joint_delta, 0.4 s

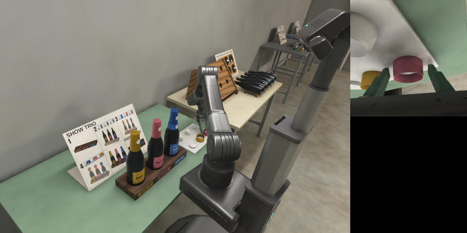R joints 38 74 58 -11 83 -14, 403 -403 750, -56 20 -81, -34 -94 0, 72. Torso joints 458. Base. Camera -273 687 1609, 57 -63 -52, -70 -71 9

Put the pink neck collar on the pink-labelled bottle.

R501500501501496499460 B500500500
